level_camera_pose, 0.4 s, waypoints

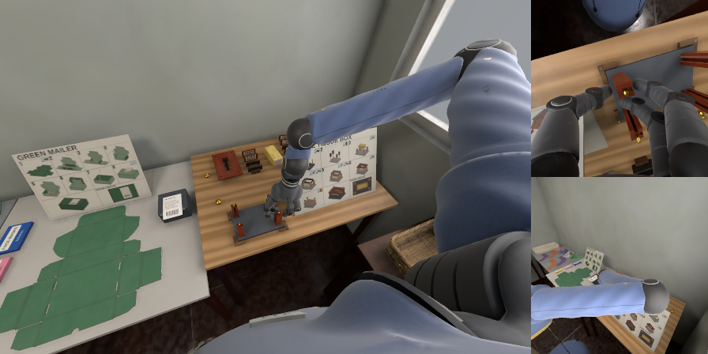R 54 686 421, -14 99 -6, -99 -14 0, 21, tips 0 -24 175, 15 31 179, -15 8 175. Base. Head -19 48. Camera 1588, 0 75 67, 100 0 0
R513671355486599494401486500021t500500500i500500500m500500500 B500500500 E500500

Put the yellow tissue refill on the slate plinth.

R514655355486599494401486500059t500481501i500510500m500532503
